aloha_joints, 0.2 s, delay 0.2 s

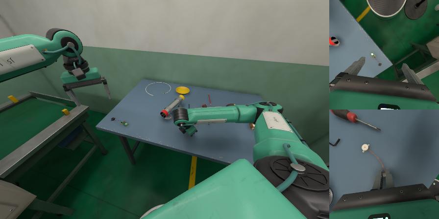R joints 62 60 -81 126 -126 111 -33, 445 -364 23, 4 -49 -87, -99 -10 1, 10. L joints 109 25 -92 88 -73 97 -116, 603 76 303, 0 0 -100, 0 100 0, 110. Torso joints 581. Camera 132 -37 580, 68 -32 -66, -42 -91 0
[1.911, 0.430, -1.605, 1.536, -1.266, 1.688, -2.023, 1.00, 1.080, 1.055, -1.413, 2.197, -2.191, 1.933, -0.577, 0.09, 0.581]

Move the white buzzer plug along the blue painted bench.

[1.911, 0.430, -1.606, 1.536, -1.266, 1.688, -2.023, 1.00, 1.077, 1.055, -1.415, 2.194, -2.196, 1.928, -0.579, 0.07, 0.581]
